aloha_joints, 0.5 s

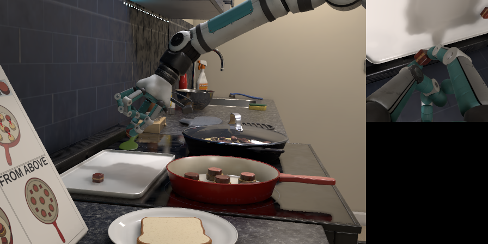R joints 15 59 58 35 44 -68, 862 -107 100, 48 28 -83, 71 43 56, 39, tips 0 28 100, 15 -6 149, 16 22 108, -16 22 108, -14 -4 147. Torso joints 751. Base. Camera 562 963 282, 15 -98 -15, -99 -16 4
[0.257, 1.021, 1.009, 0.614, 0.762, -1.182, 0.25, 0.000, 0.028, 0.100, 0.015, -0.006, 0.149, 0.016, 0.022, 0.108, -0.016, 0.022, 0.108, -0.014, -0.004, 0.147, 0.751, 0.000, 0.000, 0.000]

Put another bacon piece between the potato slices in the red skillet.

[0.229, 0.807, 1.343, 0.481, 0.853, -1.380, 0.25, 0.000, 0.028, 0.100, 0.004, -0.006, 0.144, 0.016, 0.022, 0.108, -0.016, 0.022, 0.108, -0.004, -0.003, 0.142, 0.751, 0.000, 0.000, 0.000]
